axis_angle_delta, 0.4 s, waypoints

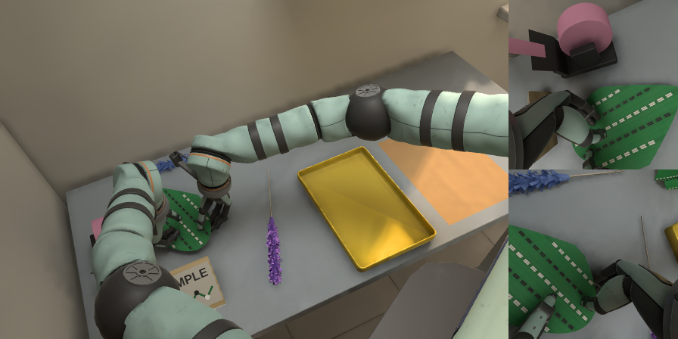R 575 40 822, 8 67 -74, -9 -73 -67, 12, tips 13 28 105, 17 52 106, 3 52 105. L 619 84 836, 8 -65 -76, 10 -75 66, 16, tips 12 -25 104, 18 -54 106, 4 -53 105. Base. Camera 147 282 1569, 46 -44 -77, -76 -65 -8

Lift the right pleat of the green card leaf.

right position: 0.0 -0.1 0.5; rotation: 0.99 -0.11 -0.01 8.0; gripper: 0.0; thumb: 0.0 0.7 0.0; index: 0.0 -1.0 0.0; middle: 0.0 -0.8 0.0
left position: 0.0 0.0 5.3; rotation: -0.89 -0.43 0.16 0.2; gripper: 2.5; thumb: 0.0 0.4 0.0; index: 0.0 -0.4 0.0; middle: 0.0 -0.6 0.0
